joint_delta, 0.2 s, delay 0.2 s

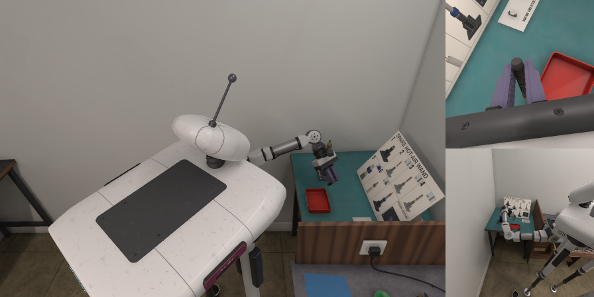R joints -47 75 75 88 67 84 62, 770 -104 139, -15 -66 -73, -98 22 0, 14. Torso joints 588. Base. Camera -225 -500 1154, 51 60 -62, 70 -71 -11

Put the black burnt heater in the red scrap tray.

R525624561611603586524486 B500500500
